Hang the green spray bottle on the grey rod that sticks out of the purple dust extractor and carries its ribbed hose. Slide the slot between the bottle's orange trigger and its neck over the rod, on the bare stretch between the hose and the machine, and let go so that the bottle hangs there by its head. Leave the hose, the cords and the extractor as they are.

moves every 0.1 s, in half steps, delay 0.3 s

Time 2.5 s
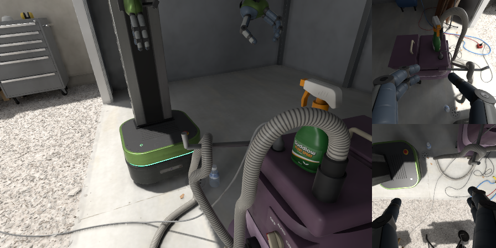C528 R458523446500600500535500406126t500425646i512574647m488574647e412438492 L561526431517573434402509485055t500536645i512464646m488464646e522435524

L501500473486478505500
L500500484491486504500
hold
L498500499
hold
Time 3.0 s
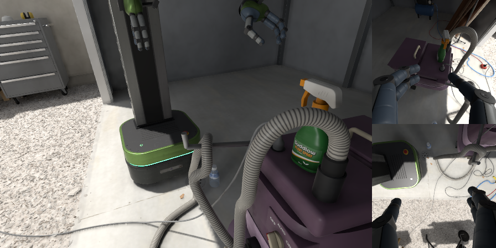C528 R458523446500600500535500406126t500425646i512574647m488574647e412438492 L563526422529565430407501463055t500536645i512464646m488464646e522434521

hold
hold
hold
hold
L496500501
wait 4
R498504501
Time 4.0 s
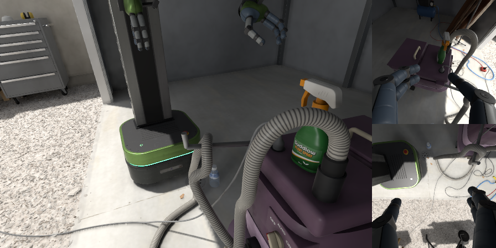C528 R458523446500600500535500406126t500425646i512574647m488574647e412438492 L562526422529564429408500462055t500536645i512464646m488464646e522434520

R498506501 Le497506503
R498508501
R498512501e503512497 Le491518510
R498516501e503514497 Le490522514
R499520502e503518497 L498500501e488528515
R500522500e503520497 Le488528515
R498524499e503522497 Le487532517
